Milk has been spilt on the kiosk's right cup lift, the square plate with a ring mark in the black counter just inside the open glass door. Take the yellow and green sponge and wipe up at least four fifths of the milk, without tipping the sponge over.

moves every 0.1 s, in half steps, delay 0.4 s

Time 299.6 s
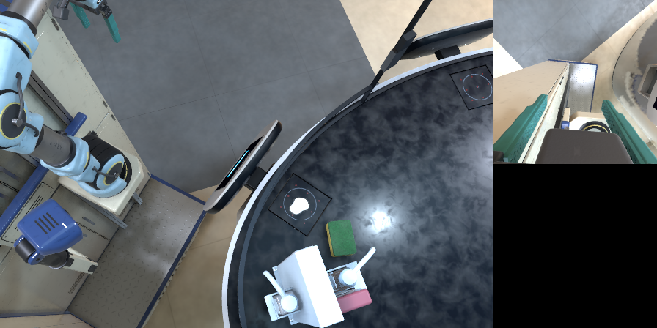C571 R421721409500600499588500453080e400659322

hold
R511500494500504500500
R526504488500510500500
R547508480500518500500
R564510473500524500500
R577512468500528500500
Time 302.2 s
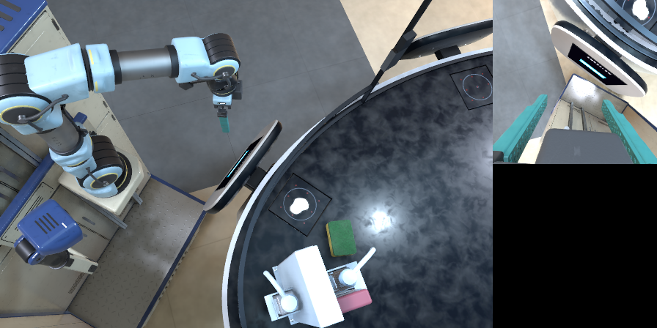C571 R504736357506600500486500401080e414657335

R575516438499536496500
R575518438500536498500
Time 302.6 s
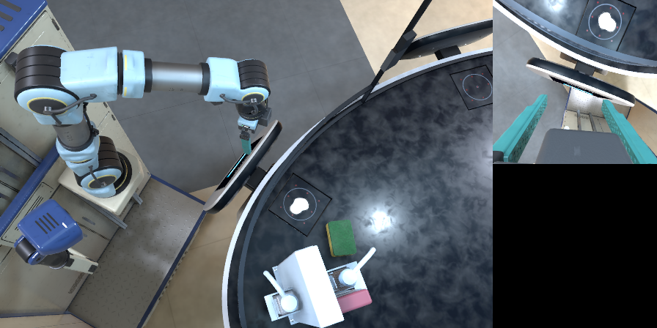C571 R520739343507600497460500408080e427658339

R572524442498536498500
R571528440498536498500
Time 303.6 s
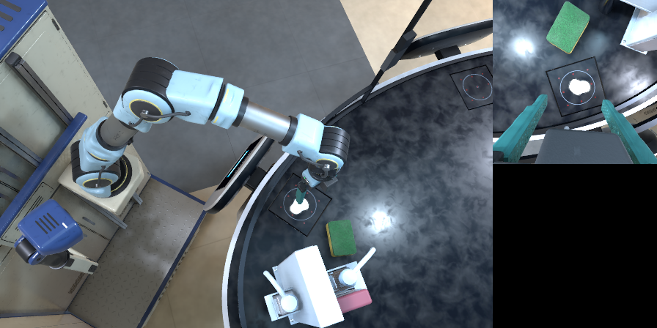C571 R558755311504599490412499452080e470676342

R551536453498528498500
R539528463498522498500
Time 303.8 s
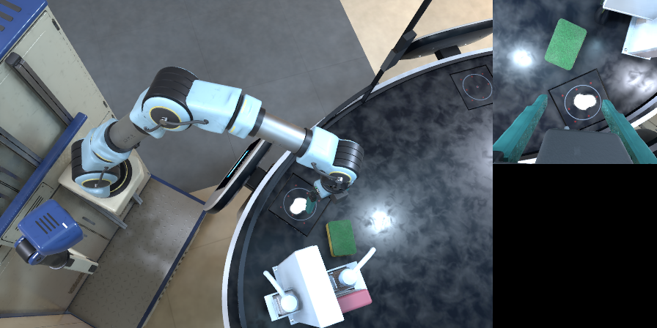C571 R565759304504599489407500464080e478682340

R529518474500516498500
R516510487500510498500
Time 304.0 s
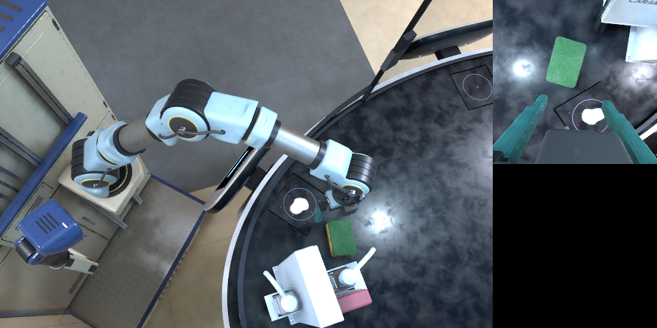C571 R571763298502599487403499476080e486689337

R505504493
hold
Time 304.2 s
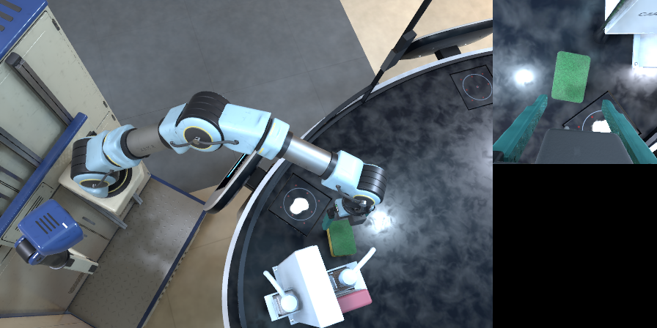C571 R576767294501599486401499484080e491695335

hold
hold
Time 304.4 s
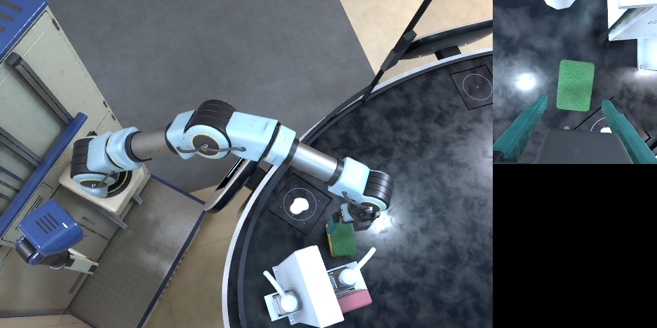C571 R578768292501599487401500488080e493697334

hold
hold
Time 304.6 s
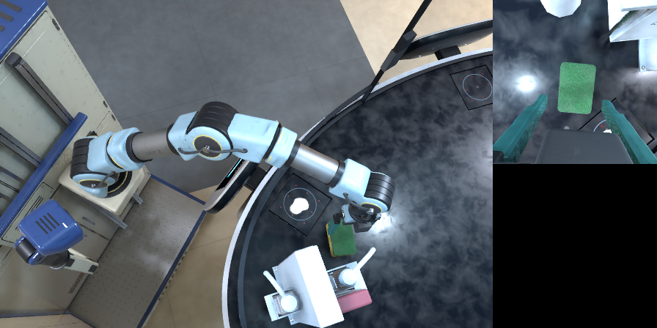C571 R578769292501599486401500489080e493698333

R498494500
hold
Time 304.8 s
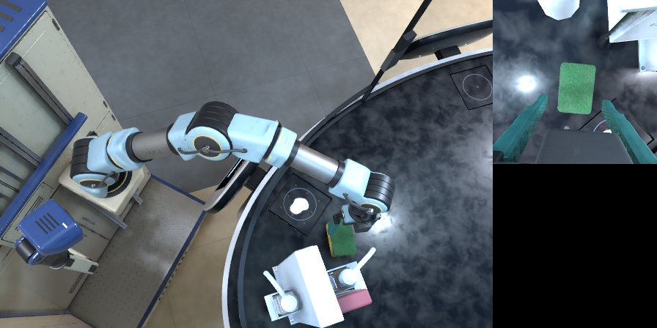C571 R578769292501599486401500489080e493698333

hold
hold
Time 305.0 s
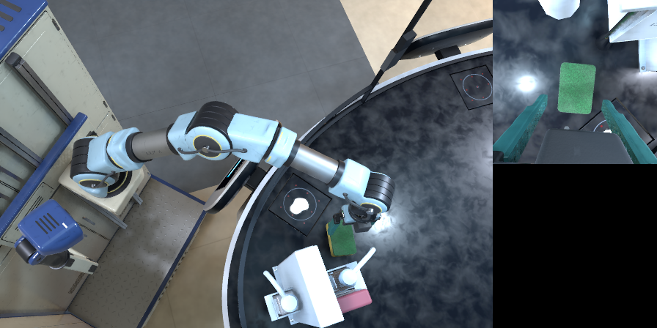C571 R578768292501599486401500489080e493698333

R497512495
R496528491
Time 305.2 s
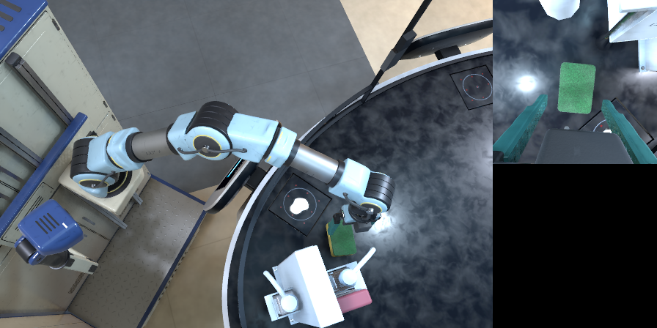C571 R578768292502599486401500489080e493698333

R496542489
R498548488
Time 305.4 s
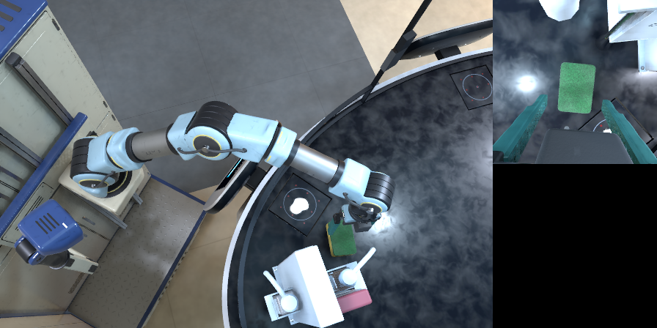C571 R578768292501599486401500489080e493698333

R498548490
R498544492
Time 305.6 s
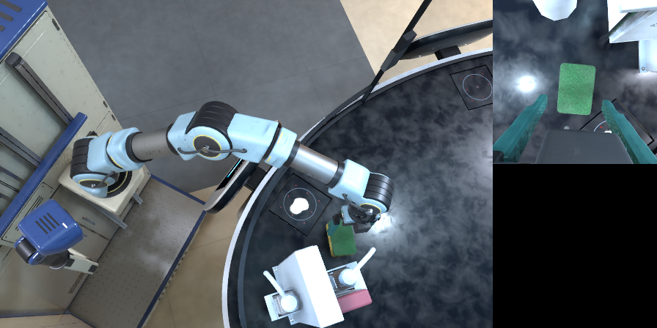C571 R578771291501599486401500489080e494699333

R499534496
R499524496
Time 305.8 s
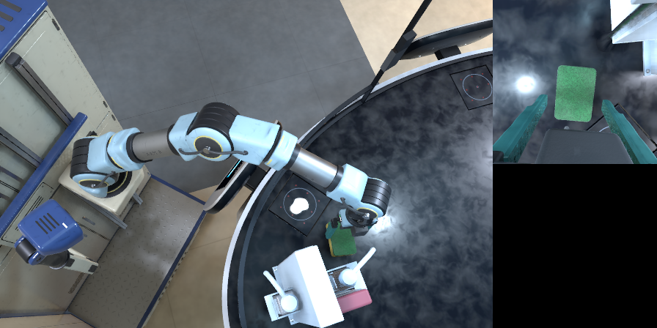C571 R578776289501599486401500489080e494700333

R500512498
hold
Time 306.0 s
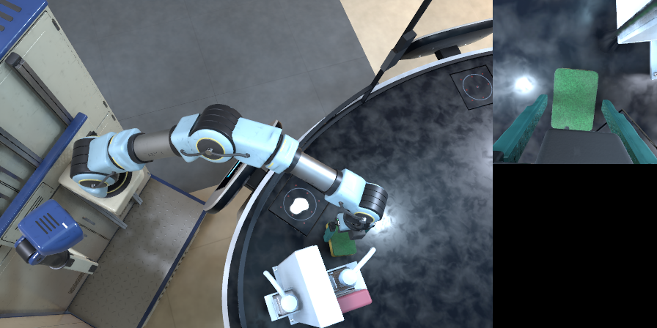C571 R578780289501599486401500489080e495700333

hold
R498498500500500500466
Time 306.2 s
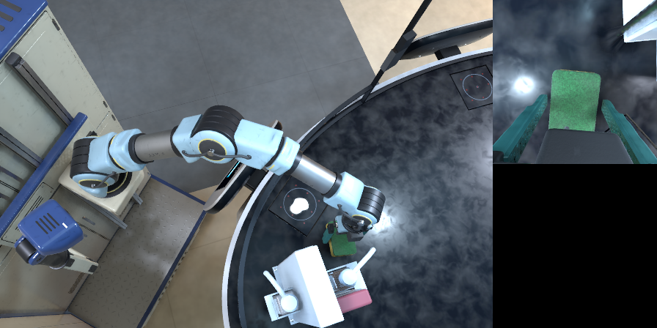C571 R578784288501599486401500489080e496702333

hold
hold
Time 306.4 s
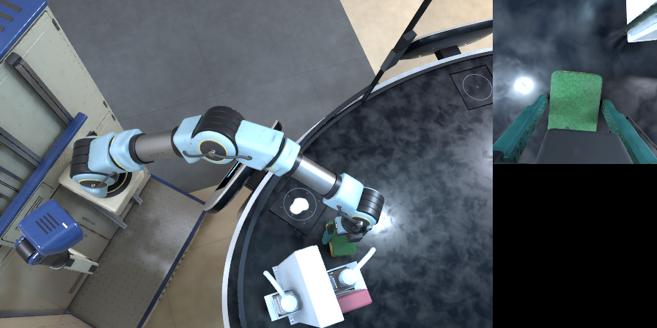C571 R578785288501599486401500489080e496702333

hold
hold
